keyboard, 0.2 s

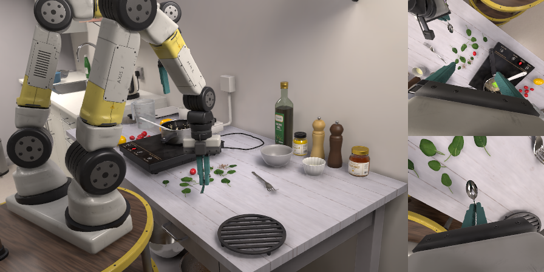R -30 495 1038, 0 100 -5, 99 0 -13, 6. L -103 250 1264, 6 100 3, -80 3 60, 110. Camera 577, -2 32 95, 100 6 0

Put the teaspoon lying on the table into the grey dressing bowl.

R> d30 r12 w28 k3 q12 x1 L> d27 f12 w16 i2 l4
